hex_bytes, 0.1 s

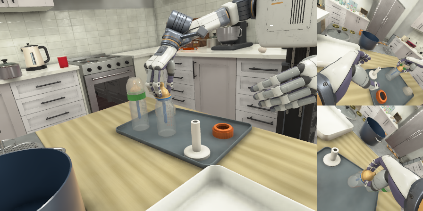R -5 180 639, -5 100 1, -69 -3 -72, 32, tips 15 23 124, 24 70 125, 6 71 125, -10 43 56, -22 42 51. L 223 134 441, -62 44 65, 72 0 69, 84, tips 15 3 124, 21 -96 125, 4 -96 125, -12 -97 122, -28 -98 106. Camera 337, -4 33 94, 99 10 0

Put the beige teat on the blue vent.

8008007F97FC7FF7E4D157F37C080D80A83280F80081A80D800800800800800800800800800800800800208800800800800800800800800800800800800800800800
